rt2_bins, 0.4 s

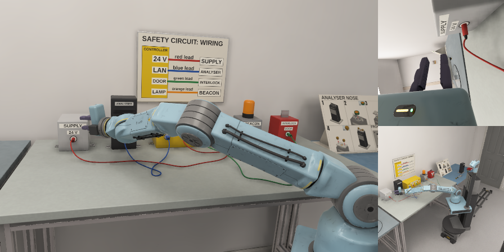R 923 -22 942, 99 -3 -12, -13 -9 -99, 24. Base. Camera 162 744 1230, 41 -88 -25, -90 -43 6

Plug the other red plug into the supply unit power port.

0 86 130 169 128 128 128 169 128 128 128
